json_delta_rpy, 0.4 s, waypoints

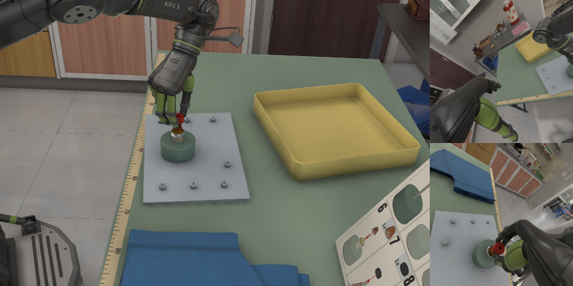R 502 -273 106, 1 0 -100, -81 -58 -1, 22, tips 15 26 124, 24 64 126, 6 63 126, -10 43 56, -22 42 51. L 426 37 320, 0 0 -100, -100 0 0, 96, tips 15 12 123, 21 -106 124, 4 -106 125, -13 -107 122, -28 -104 102. Base. Camera 241 -1106 674, 31 75 -59, 93 -36 4

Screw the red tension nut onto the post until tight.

{"right": {"position": {"x": -0.9, "y": -0.2, "z": 0.4}, "rotation": {"roll": 0.1, "pitch": 0.1, "yaw": 41.6}, "grip": 0.36, "thumb": {"thumb_x": 0.9, "thumb_y": -2.9, "thumb_z": -0.1}, "index": {"index_x": -0.1, "index_y": 7.0, "index_z": -0.1}, "middle": {"middle_x": 0.0, "middle_y": 8.1, "middle_z": -0.5}, "ring": {"ring_x": 0.0, "ring_y": -2.2, "ring_z": 6.3}, "little": {"little_x": 0.0, "little_y": -1.2, "little_z": 3.2}}, "left": {"position": {"x": -0.1, "y": 0.2, "z": 0.1}}, "base": {"forward": -0.1, "left": 0.1, "turn_left": 0.0}}
